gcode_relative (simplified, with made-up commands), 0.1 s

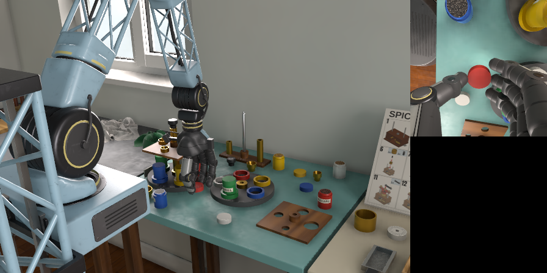R 543 63 85, 0 0 -100, 98 18 0, 39, tips 0 -31 176, 30 26 177, 0 31 179, -30 25 178. Camera -401 -733 713, 73 58 -36, 61 -79 -5

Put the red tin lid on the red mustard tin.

G91 G1 X12.6 Y-19.0 Z13.0 A0.0 B0.0 C0.0 S24.2
M100 (middle) 0.0 -1.3 -0.7
